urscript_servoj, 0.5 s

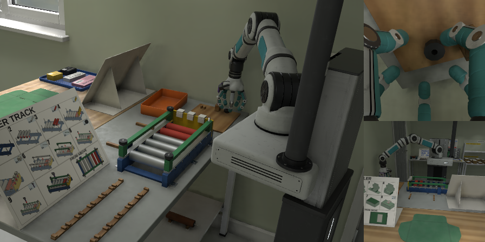R joints 51 63 62 0 54 11, 491 -533 47, 0 0 -100, 46 -89 0, 70, tips 0 -43 147, 41 -13 147, 26 35 147, -25 35 146, -41 -13 146. Torso joints 692. Base. Camera -289 1046 756, 51 -75 -42, -81 -58 7
servoj([0.8921, 1.1023, 1.0896, 0.0036, 0.9476, 0.1940])
rq_move(141)
set_thumb([0.000, -0.043, 0.147])
set_index([0.041, -0.013, 0.147])
set_middle([0.026, 0.035, 0.147])
set_ring([-0.025, 0.035, 0.146])
set_little([-0.041, -0.013, 0.146])
set_torso([0.692])
set_base([0.000, 0.000, 0.0000])

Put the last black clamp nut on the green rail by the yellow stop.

servoj([0.8910, 1.1057, 1.0929, 0.0034, 0.9408, 0.1952])
set_middle([0.025, 0.035, 0.147])
set_ring([-0.026, 0.035, 0.146])
set_base([0.000, 0.000, -0.0001])
